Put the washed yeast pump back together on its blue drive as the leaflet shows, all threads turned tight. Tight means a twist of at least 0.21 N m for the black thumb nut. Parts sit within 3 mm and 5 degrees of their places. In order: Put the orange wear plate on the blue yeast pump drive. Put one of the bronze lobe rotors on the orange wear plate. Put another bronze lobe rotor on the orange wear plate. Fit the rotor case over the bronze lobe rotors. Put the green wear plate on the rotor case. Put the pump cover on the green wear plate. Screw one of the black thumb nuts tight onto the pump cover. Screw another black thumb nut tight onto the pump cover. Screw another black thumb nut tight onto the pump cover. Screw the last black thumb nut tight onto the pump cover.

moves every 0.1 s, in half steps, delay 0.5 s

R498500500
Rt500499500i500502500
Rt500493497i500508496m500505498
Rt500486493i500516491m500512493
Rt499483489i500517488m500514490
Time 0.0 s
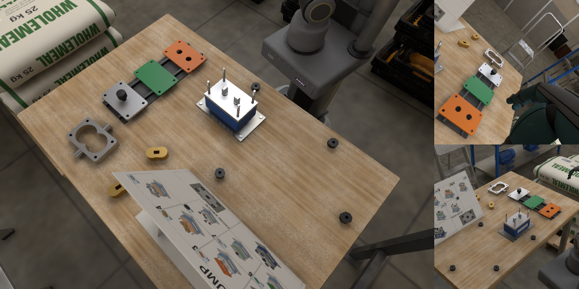C564 R487615449500600500421500439081t513490603i518589604m503590605e581582449

Rt500486489i500516488m500513490
Rt500491492i500507493m500511492
Rt500496495i500505495m500508494
hold
Rt500500499i500499500m500499500
R494512492t501505505i500492506m500492506
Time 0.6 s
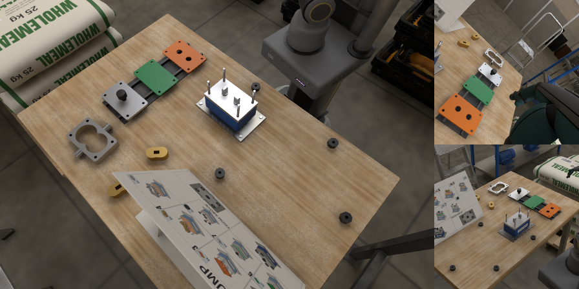C564 R487616449500600500421500439081t512478597i518601599m503599600e581582449

R485528483500498500500t501510509i500488509m500488509
R475552471500494500500t500511509m500490508
R464572459500492500500t500505504i500499500m500500499
R460588452498492500500t500509504i500495502m500498500
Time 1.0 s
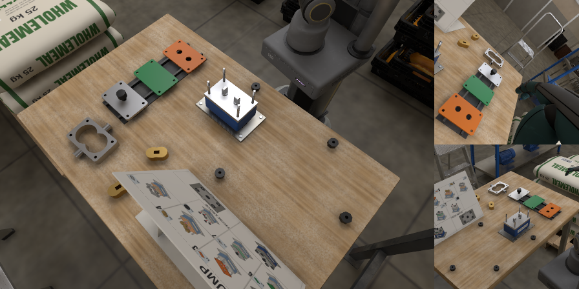C564 R487616449500600500421500439081t512469589i518609590m503610591e581582449

R456596448498492502500t500497497i500499501m500498501
R456598446498492502500t500499499i500498502m500497503
R454600446500492502500t500499500
R454600446500492502500t500509504i500494502m500497501
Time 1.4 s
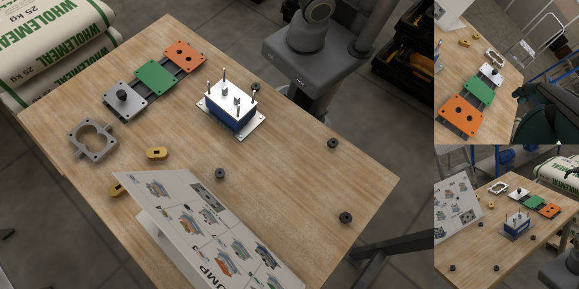C564 R485620447500600500421500438081t513477597i518599598m503600599e580582448

R454600446500492502500t500500501i500500501m500499500
R458598452498492502500t500504501i500497501m500498500
R464594457498492502500t500511504i500492503m500495502
R475582469t500499499i500501499m500501500
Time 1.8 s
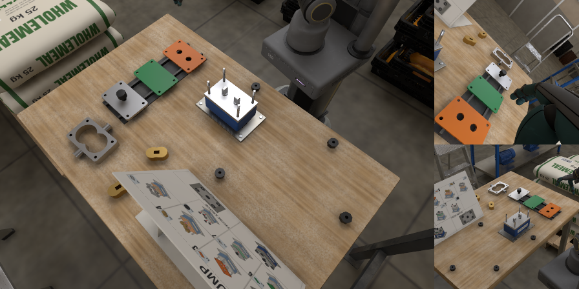C564 R478637437500600499425499434081t513480597i518597599m503599599e573582448

R485566481m500502500
R494542494
R498520498i500503499
R498506500
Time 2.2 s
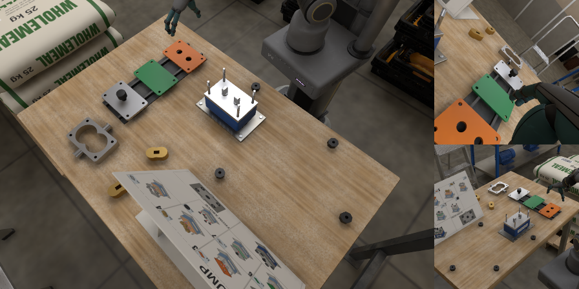C564 R470655428499600499428499430081t513483600i518596601m503597600e561583445

Rt500499500
hold
hold
R500508502
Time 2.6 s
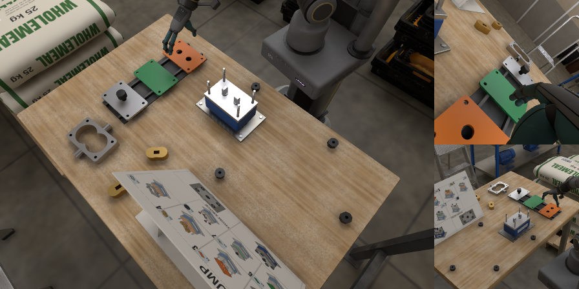C564 R466668424499600498430498429081t513483599i518596600m503597601e553585444

R498524502500498500500
R498542504
R498552504
R498550502
R498542500
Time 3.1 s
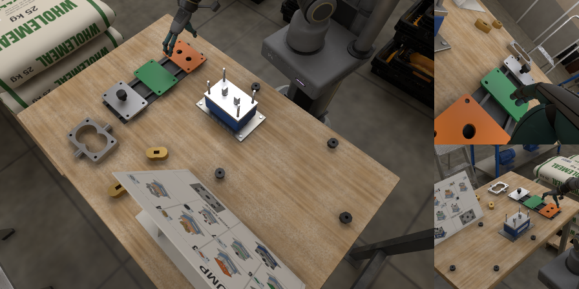C564 R466669424498600498430498429081t513482599i518597600m503597601e552585444

R500532500
R500522500
R500512500
hold
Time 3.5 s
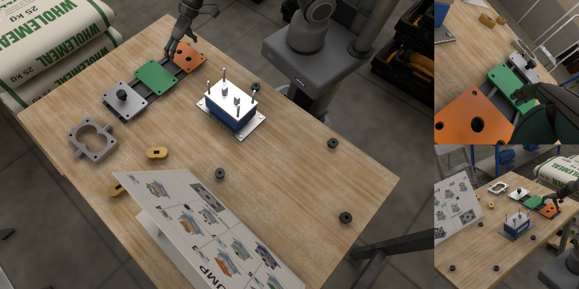C564 R466676424499600498431498428081t513482599i518597600m503597601e549587444

hold
hold
Rt495501500i500497501m500497502
Rt496507503i501493503m500493502
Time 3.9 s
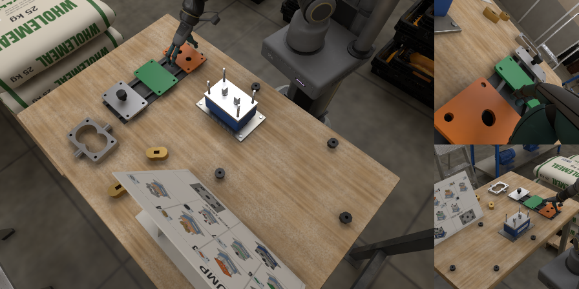C564 R466682424499600498431498428081t513482599i518597600m503597601e546588444

Rt497510504i502493503
Rt500505502i502493502m499493501
Rt502511504i501493502m499493501
Rt501510503i500493502
Rt501510503i500493502m500494501
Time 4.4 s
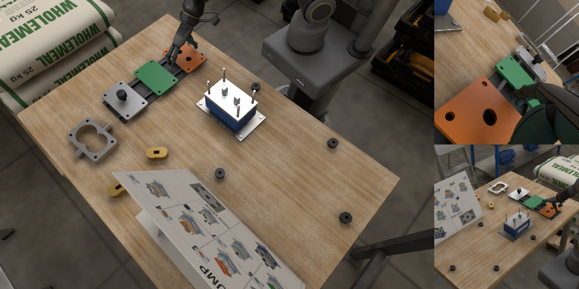C564 R466682424499600498431498428081t511482599i518596600m503596602e545588444

Rt501511503m500494501
Rt501512503
R500502500
hold
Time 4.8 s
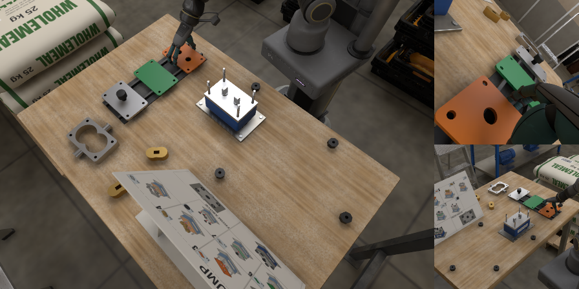C564 R466682424498600498431498428081t510490603i520588603m503588603e545588444

hold
R500494500
R500482500
R500466498500500500500
R502450494
R511436482
R523428467
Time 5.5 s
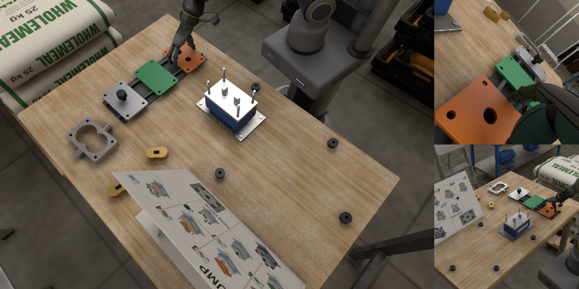C564 R466682424499600499431498428081t510490603i520587603m503588603e545588444

R536422449
R544420436
R549420430
R553424426
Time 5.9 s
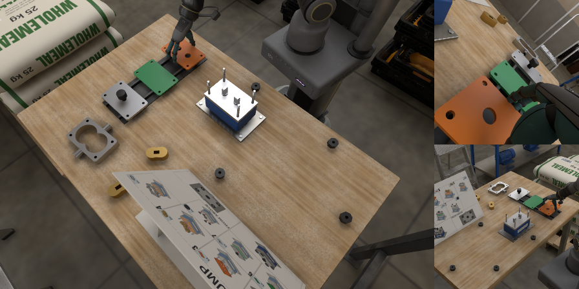C564 R466675424499600499431498428081t510491603i520587603m503587603e548587444

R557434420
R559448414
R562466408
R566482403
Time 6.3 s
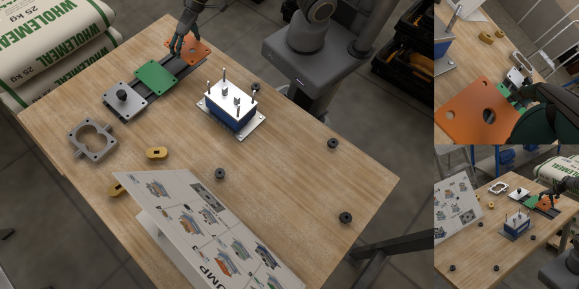C564 R473661414498600499431498428081t510491603i520587603m503587603e559583443

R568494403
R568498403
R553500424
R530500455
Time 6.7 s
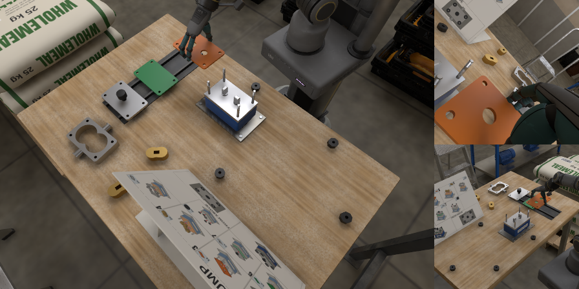C564 R484650399498600499430498428081t510493604i520586604m503586604e571582445

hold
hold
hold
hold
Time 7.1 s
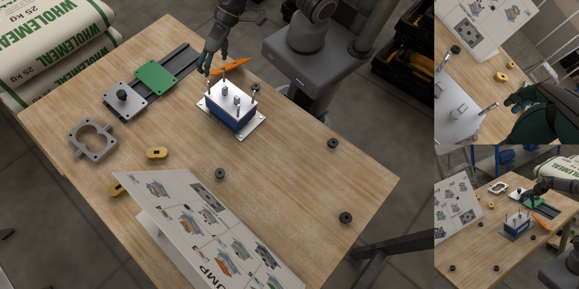C564 R496649382498600499431498428067t511502606i520582605m503582604e576582445

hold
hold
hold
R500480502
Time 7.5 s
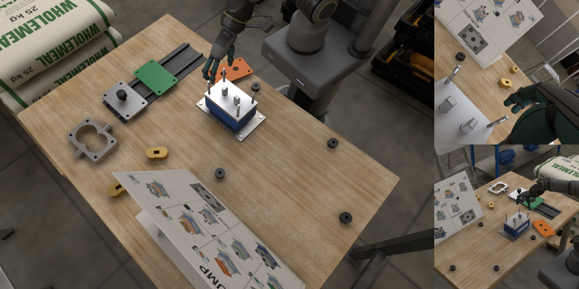C564 R499649378499600499431498428067t511502606i520582605m503582604e576582445

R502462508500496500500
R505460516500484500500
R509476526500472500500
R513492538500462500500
